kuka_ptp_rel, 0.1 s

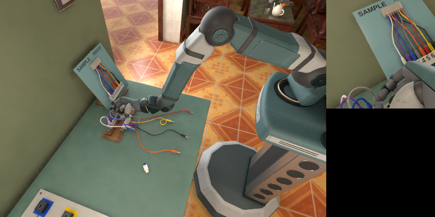R joints -21 63 100 -56 74, 685 275 56, 46 79 -39, 87 -49 3, 0, tips 18 36 107, 19 56 107, 6 43 68. Torso joints 629. Base. Camera 291 618 704, 26 -57 -78, -91 -43 1

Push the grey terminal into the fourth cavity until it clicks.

PTP_REL {A1 0.02, A2 -0.74, A3 0.21, A4 1.00, A5 -2.27}
GRIP(5.5)
